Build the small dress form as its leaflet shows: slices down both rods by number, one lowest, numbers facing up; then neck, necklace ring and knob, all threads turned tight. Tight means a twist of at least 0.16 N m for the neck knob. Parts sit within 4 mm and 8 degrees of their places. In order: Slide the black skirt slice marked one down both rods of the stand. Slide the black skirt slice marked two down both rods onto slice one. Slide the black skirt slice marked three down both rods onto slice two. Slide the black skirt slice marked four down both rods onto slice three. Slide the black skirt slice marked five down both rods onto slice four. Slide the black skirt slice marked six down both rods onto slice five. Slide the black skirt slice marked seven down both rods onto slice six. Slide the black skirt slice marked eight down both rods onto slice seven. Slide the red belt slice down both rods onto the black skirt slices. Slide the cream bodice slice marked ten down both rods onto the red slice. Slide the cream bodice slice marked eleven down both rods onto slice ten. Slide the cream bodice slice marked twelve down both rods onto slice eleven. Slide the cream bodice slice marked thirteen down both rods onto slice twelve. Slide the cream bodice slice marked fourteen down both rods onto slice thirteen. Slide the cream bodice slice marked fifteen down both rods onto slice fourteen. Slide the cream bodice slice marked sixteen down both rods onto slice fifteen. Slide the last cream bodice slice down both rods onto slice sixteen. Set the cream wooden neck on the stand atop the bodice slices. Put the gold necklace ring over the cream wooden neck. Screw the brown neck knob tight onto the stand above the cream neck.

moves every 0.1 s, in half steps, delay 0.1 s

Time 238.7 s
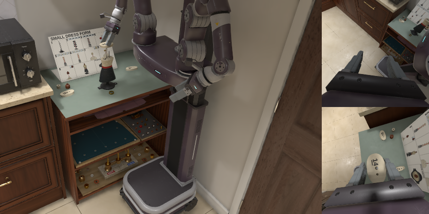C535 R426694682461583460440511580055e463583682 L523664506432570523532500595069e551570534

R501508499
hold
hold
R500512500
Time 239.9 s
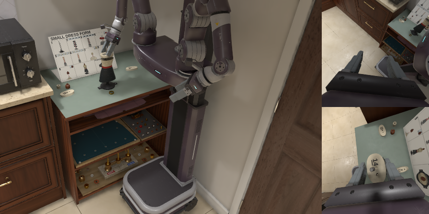C535 R426712682461583460440510580055e458597690 L523664506432570523532500595069e551570534

R500510497500500500517
hold
hold
hold
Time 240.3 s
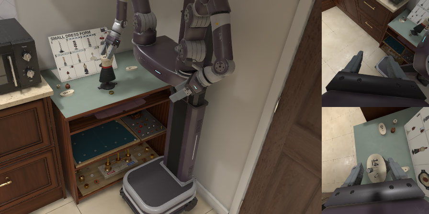C535 R426715682461583460440510580072e457600692 L523664506432570523532500595069e551570534

R500500500
hold
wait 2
R507480507
R515462514500498500500
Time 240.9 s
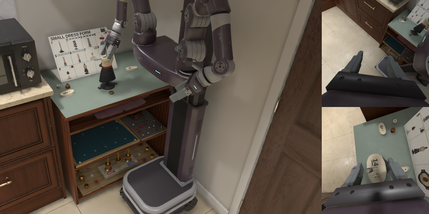C535 R426715682461583460440511580072e457600692 L523664506432570523532500595069e551570534

R507454507503492500500
R491456492504484498500
R462470470506472497500
R439492454507464496500
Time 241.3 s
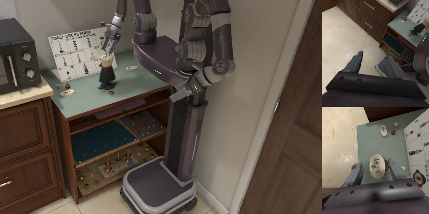C535 R426706683465584459434509575072e459593688 L523664506432570523532500595069e551570534

R426510453508462497500
R427522461507462498500
R428532468508462500500
R430540473510462501522
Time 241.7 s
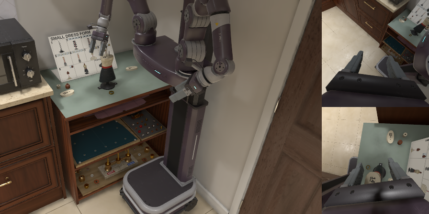C535 R411708673480588456416508554072e445594681 L522664506432570523532500595069e551570534

R434548474510462501500
R434554474510462501500
R434558474511462502500
R434560474511462502500
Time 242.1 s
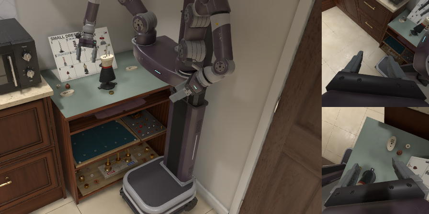C535 R397719667493591459404505528094e430604675 L523664506432570523532500595069e551570534

R437560474511464505500
R440560474511464505500
R441562472511464505500
R441562472514464505500
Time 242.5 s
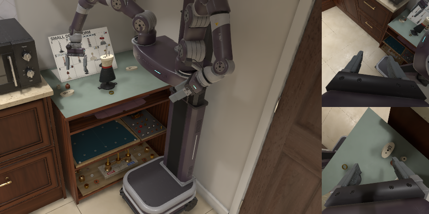C535 R383732661502594466400503501094e419619668 L522664506432570523532500595069e551570534

R444566472514462505500
R450566472513466507500
R465552478509476505500
R481538488506484505500
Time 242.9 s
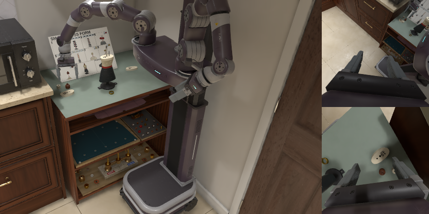C535 R372746655508597476403502475094e411636659 L522664506432570523532500595069e551570534

R491544492506488505500
R494556492504490504500
R497540494
R499514499
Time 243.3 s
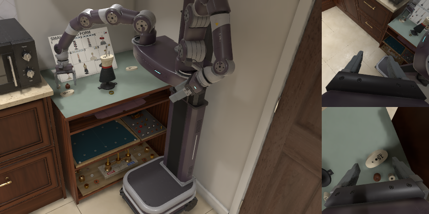C535 R369756653508598480406501467094e410647655 L523664506432570523532500595069e551570534

R500500500501500501500
hold
hold
hold
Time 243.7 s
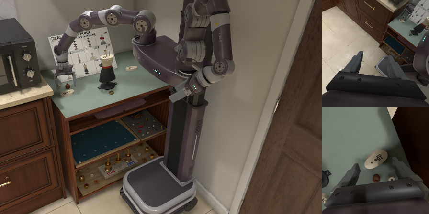C535 R369757653507598480406500467094e410649655 L522664506432570523532500595069e551570534

hold
hold
R504498501
hold
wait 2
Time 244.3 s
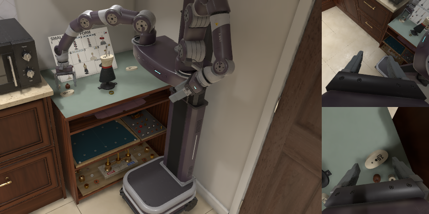C535 R369757653507598480406500467094e410649655 L522664506432570523532500595069e551570534

R501512499
R504526496
R505536494
R504536493
